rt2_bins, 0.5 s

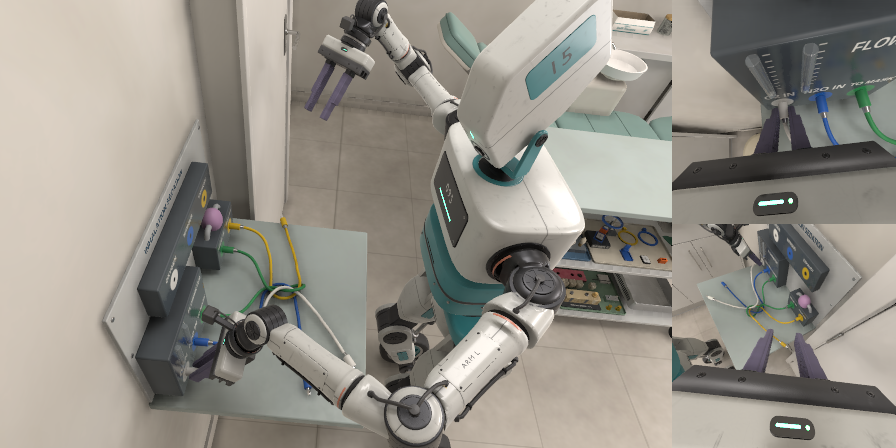R 412 -288 373, 45 46 -77, 72 -69 1, 40. L 662 234 61, 57 -4 -82, -11 -99 -4, 16. Base. Camera 482 648 996, -11 -66 -74, -99 6 10

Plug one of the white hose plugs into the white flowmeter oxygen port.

0 128 128 128 128 128 128 175 127 128 127 129 131 129 255 128 128 128
